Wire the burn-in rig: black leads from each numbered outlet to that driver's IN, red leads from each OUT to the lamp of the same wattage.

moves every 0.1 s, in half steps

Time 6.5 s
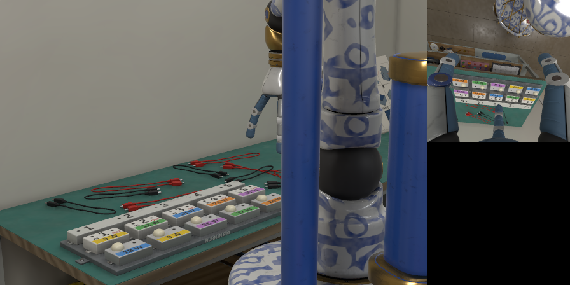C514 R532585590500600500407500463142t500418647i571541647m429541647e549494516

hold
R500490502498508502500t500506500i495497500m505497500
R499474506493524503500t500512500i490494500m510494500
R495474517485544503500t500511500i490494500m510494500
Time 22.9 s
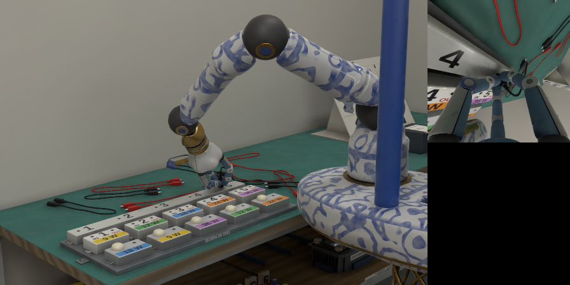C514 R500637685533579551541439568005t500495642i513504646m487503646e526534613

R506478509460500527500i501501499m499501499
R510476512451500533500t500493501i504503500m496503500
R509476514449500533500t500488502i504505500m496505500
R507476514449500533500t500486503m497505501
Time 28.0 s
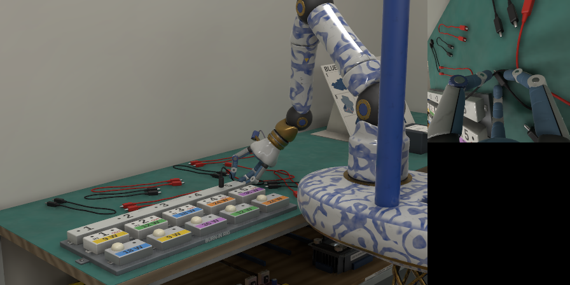C514 R515647718433574505574567494025t500479647i518508645m482508646e563523692

R498510500
Rt500505500i497501501m503501501
R496508499t500505500i497501501m504501501
R496508499t500505500i497502501m504501501
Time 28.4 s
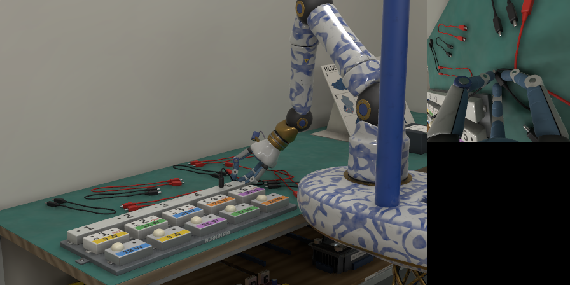C514 R515648718433574505574567494015t500484647i515505645m486505645e563523693

Rt500506499i497502501m504501501
Rt500504499i501504501m504501501
Rt500507497i495500499m506500498
Rt500515492i485494492m516494491
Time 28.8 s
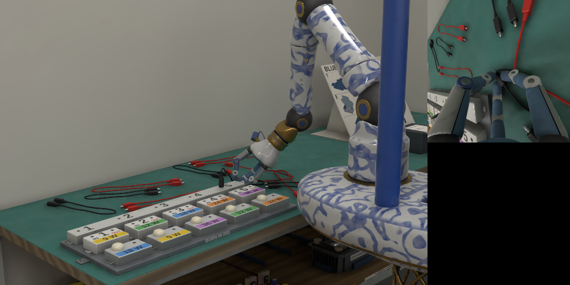C514 R515648718433574505574567494011t500485647i513505645m488503646e563523693

Rt500522488i476489485m524490483
Rt500522487i475489483m525489482
hold
hold
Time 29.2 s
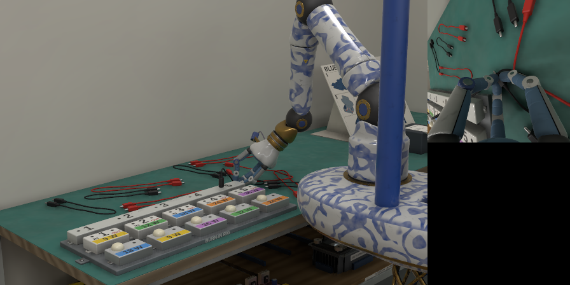C514 R515648718433574505574567494005t500491644i512503645m490502645e563524693

Rt500517490i476490484
hold
hold
hold
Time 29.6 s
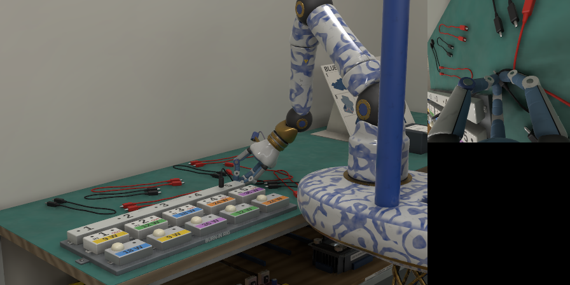C514 R515648718433574505573568494004t500493644i512503645m490502645e563524693

R500506500
R500500500
R500492500
R500484500
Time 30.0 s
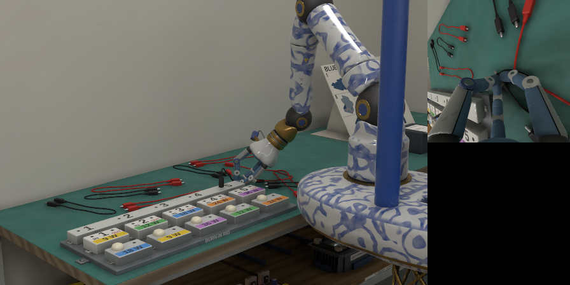C514 R515647718433574505574567494003t500494643i512504645m490503645e563523692

R502474498500500498500
R504464491505496487500
R506454479508490471500
R515450456511482455500
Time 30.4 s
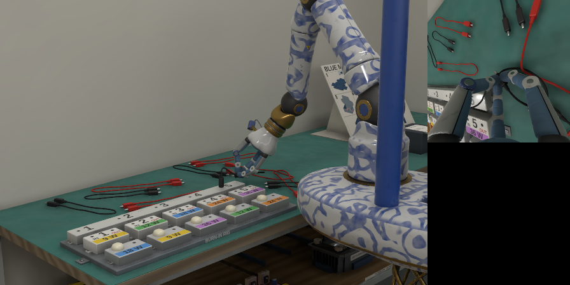C514 R517639715444583505583556501003t500494643i512504645m490503645e564515684

R524450440515476444500e491432382
R524456431516472442500e472452374
R518464430513470444500e463470378
R513470423514464442500e464482385
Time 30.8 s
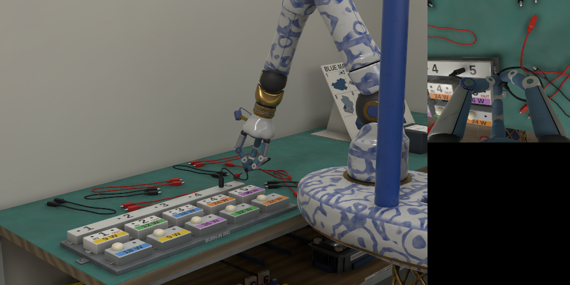C514 R522630700478597507595519524003t500495643i512504645m490503645e561503659

R511472416517456438500i475489483e462494386
R501470414521450437500e460504386
R488472416525446438500
R472480425528446442500
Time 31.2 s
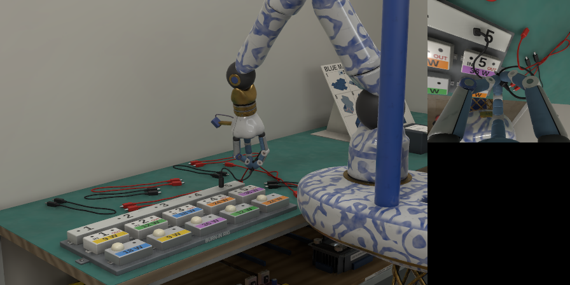C514 R522624683515596522578474557003t500495643i512504645m490503645e554503636

R458488434531450449500
R449502451531456457500
R445518469530464463500
R458530485522476474500
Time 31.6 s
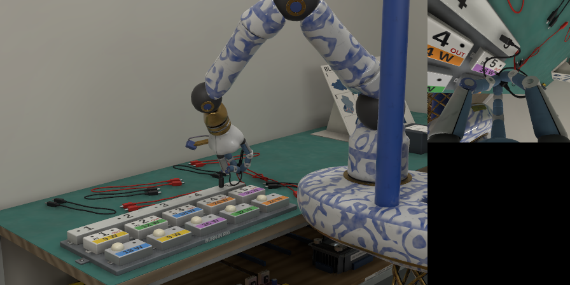C514 R513625675531583547549444567003t500495643i512504645m490504645e542515616

R477532493511488486500
R492524498505494493500
R498512500
R500504500
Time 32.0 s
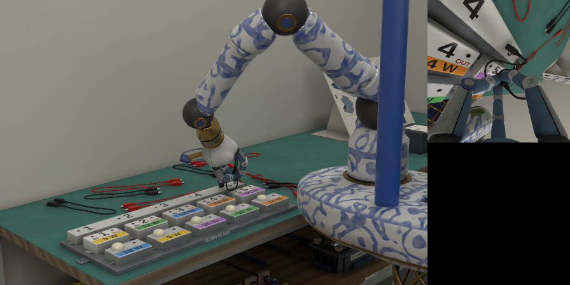C514 R510629674534577554541437566003t500495643i512504645m490504645e536522612

hold
hold
hold
hold
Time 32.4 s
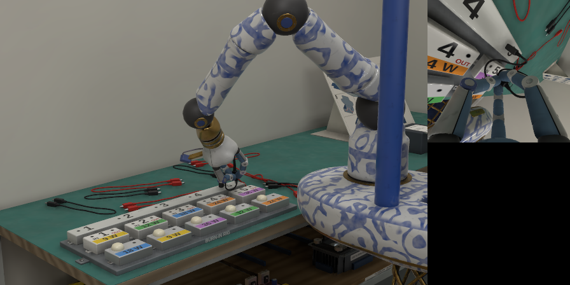C514 R510630674534577554541437566002t500496642i512502645m490505645e536522612

Rt500507496i482494490m517491489
hold
hold
hold
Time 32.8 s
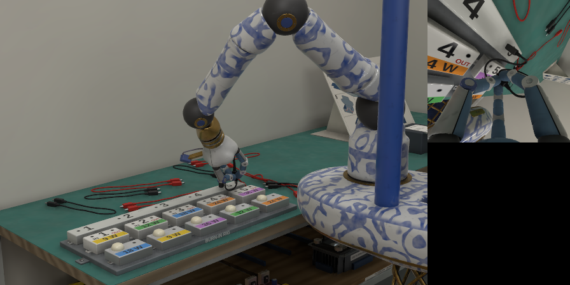C514 R510629675534578554541437566002t500496643i512502645m490504645e536522612

R502514500493500513500
R504526501487500522500
R504524503491500516500t500508496i480494489m519491488
R500516500t500510494i478493487m521489486
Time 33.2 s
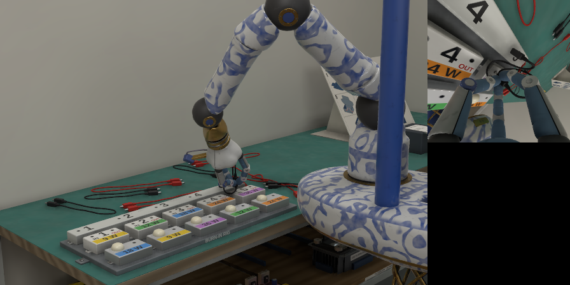C514 R510634675525584549547445569002t500496643i512502645m490505645e537519614

R500512500t500511493i477492485m522488484
R500512500t500509495i479493488m520490487
R500514500m520489487
R500514500t500511493i477492485m522488484
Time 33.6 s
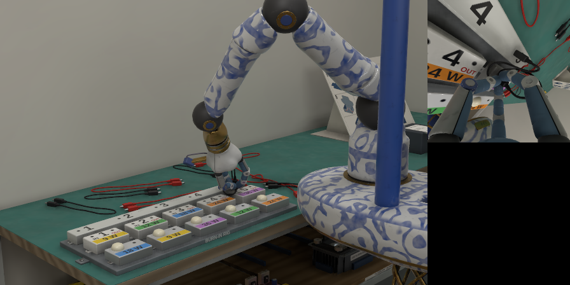C514 R510636674525583549547445569002t500497643i512502645m490505645e536521614

Rt500512492i475490483m525486482
R502510502
hold
hold
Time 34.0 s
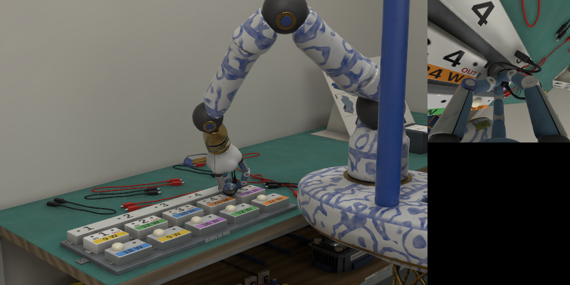C514 R510636674525583549547445569001t500497642i512502645m490505645e536521614

hold
R502510502
R502512502
hold
hold
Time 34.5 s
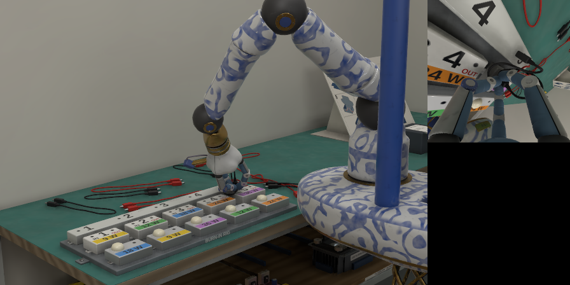C514 R510637674525583549547445569001t500498642i512501644m491506645e535522614

hold
hold
hold
R500504502t500511493i476490484m524486482
R500498500t500504497i483494490m517490489
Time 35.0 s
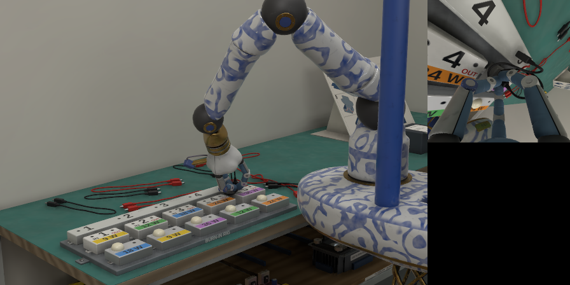C514 R510637674525583549547445569001t500498642i512501644m491506645e535522614

R499490496t500491502i497502498m502498497
R496480491t500482505i507508502m492505501
R493464486t500481504i507512502m490507501
R493456486t500485503i510511503
